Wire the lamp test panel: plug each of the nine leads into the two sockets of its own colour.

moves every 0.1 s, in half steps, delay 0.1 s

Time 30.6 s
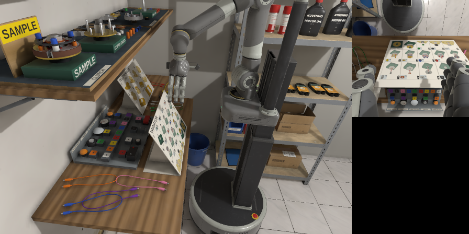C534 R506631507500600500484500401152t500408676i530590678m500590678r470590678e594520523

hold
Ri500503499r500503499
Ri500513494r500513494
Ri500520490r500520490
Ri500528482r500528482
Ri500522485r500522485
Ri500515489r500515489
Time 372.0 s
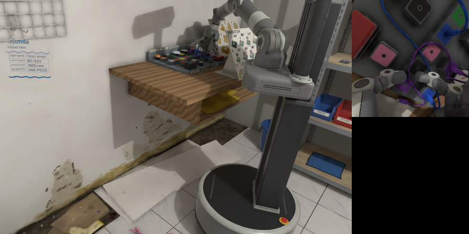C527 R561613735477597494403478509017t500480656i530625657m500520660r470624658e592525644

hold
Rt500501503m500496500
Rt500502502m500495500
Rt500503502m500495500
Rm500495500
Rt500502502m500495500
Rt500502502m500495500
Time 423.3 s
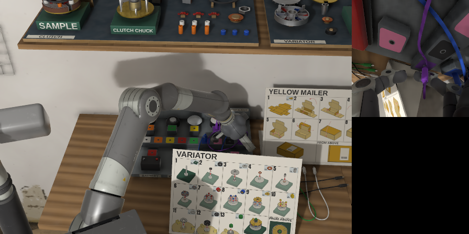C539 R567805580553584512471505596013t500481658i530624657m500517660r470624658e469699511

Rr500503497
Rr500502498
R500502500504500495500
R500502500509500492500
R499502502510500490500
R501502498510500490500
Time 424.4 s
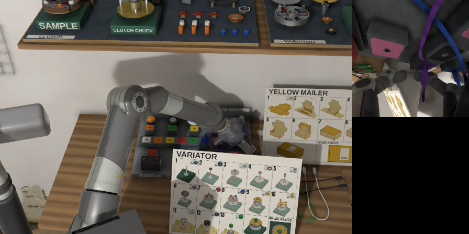C539 R568806581564573525471493595012t500481658i530624657m500517660r470623658e459699515

Rm500501500
hold
hold
hold
hold
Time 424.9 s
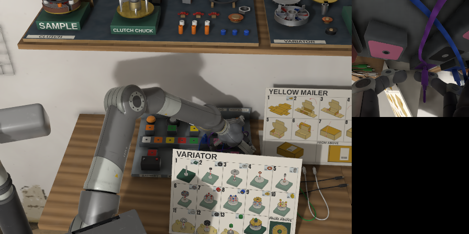C539 R568807581565572525471493595013t500481658i530624657m500517660r470623658e458700515

hold
R498496499
R497492500m500499500
R499490502
R499490502
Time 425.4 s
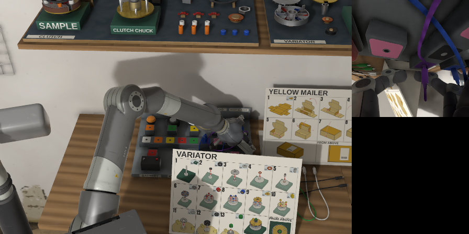C539 R567805581565572525471493595013t500481658i530624657m500517660r470623658e458699515

R499490502
R497492503
hold
R500498500
hold
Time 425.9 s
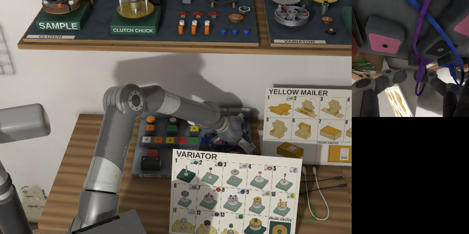C539 R567804581565572525471493595012t500481658i530624657m500517660r470623658e458698514

hold
hold
R498494499500500513500t500497500m500504500
R497486497500500528500
R501478493501500537500t500497500
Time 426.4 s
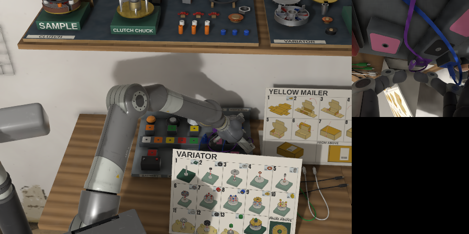C539 R567803581558578525472491595016t500479658i530624657m500519660r470623658e466694509

R498480496502500542500
R497484497502500545500e592496443
R498490496501500547500
R497498497502500548500
R500506500504500547500
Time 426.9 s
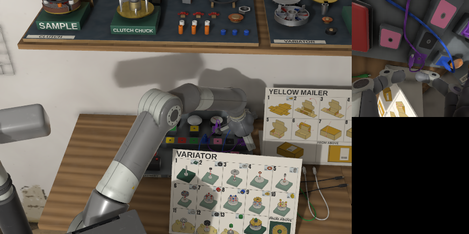C539 R565800580526593524477481596019t500478658i530624657m500521660r470623658e485692498

R503510500503500544500
R501510498502500540500
R498506499501498524500
hold
hold
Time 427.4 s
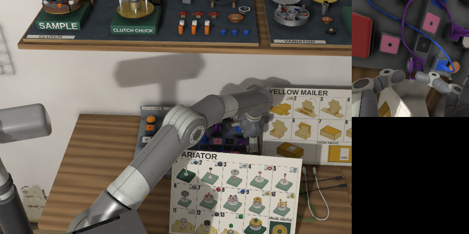C539 R564802580496597526483474595019t500478658i530624657m500521660r470623658e501705494

hold
hold
hold
R502516504500500503500
R502532510
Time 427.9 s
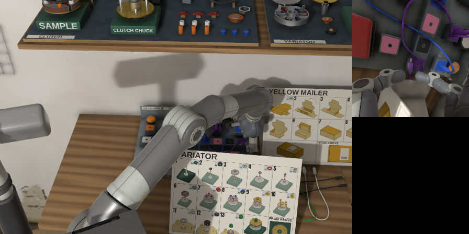C539 R564802580496597526484474595019t500478658i530624657m500521660r470623658e502705494

R502532510
R501518506
hold
hold
hold
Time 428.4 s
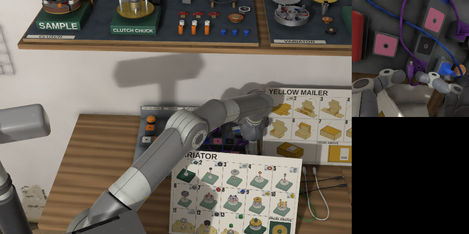C539 R565808582495596526484474595020t500478658i530624657m500521660r470623658e503711496

hold
Rt500506500m500496500r500501499
Rm500495500
Rt500506500m500495500
Rt500504500m500495500r500502498
Rt500503500m500495500
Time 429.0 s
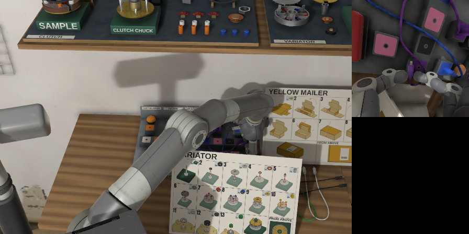C539 R565807582495596526484474595009t500483658i530624657m500515660r470622659e503710496

Rt500498500m500495500
Rt500500499m500498499
Rt500504497i500495504m500494496r500500499
Rt500508495i500493506m500490493r500496503
Rt500506497i500493506m500493496r500493506
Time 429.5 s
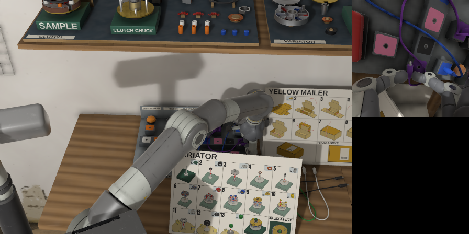C539 R565807582495596526484474595006t500483658i530622659m500512659r470620661e503710496

Rt500506497i500492506m500493497r500493505
R499494502i500492506r500495503
R499490502t500506497i500492506r500496503
R500484500t500506497i500492505m500492496r500493504
R501482498t500504498i500492505m500494497r500493505
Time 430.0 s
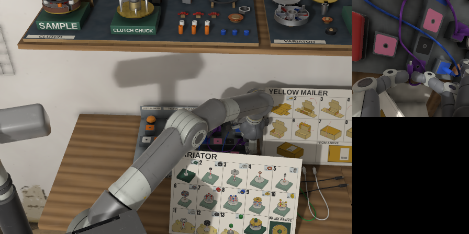C539 R565806582495596526484474595004t500485657i530611668m500512660r470610669e503710496

R500478500i500492505m500495498r500496502
R500476500i500492505r500497502
R498484499i500492504r500502499
Ri500496502
R500500500i500497501
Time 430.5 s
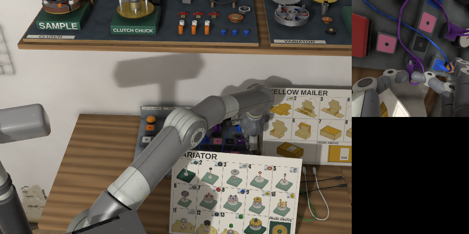C539 R565801582495596526484474595004t500485658i530599675m500512660r470602674e502708495

Ri500497501
R500498500500500497500m500493497r500503498
R499494502503498487500t500506497m500490495r500503498
R497488503506498474500m500489494
R498484506508498465500t500508496m500488494
